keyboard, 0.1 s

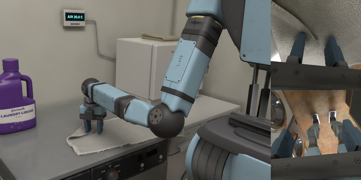R 808 297 1024, 0 100 0, 66 0 -75, 94. L -145 458 1036, 7 100 -1, 97 -7 -23, 40. Camera 1328, 1 27 96, 100 -5 0

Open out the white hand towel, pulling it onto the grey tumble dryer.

L> a3 w1 x40
